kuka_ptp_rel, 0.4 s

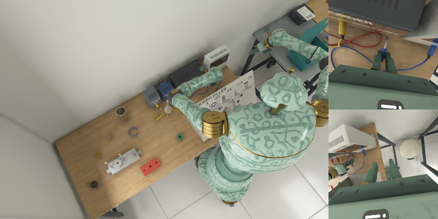R joints 84 36 -89 81 111 -69 39, 569 -126 196, 20 41 -89, 42 -85 -30, 32. L joints 58 33 -82 98 75 -101 124, 461 169 47, 23 13 -96, 45 -89 -1, 12. Torso joints 428. Base. Camera -342 442 1624, 38 1 -92, -9 -99 -5

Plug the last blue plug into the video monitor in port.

L: PTP_REL {A1 0.28, A2 0.01, A3 0.54, A4 -1.90, A5 -0.01, A6 1.21, A7 -2.33}
L: GRIP(0.0)
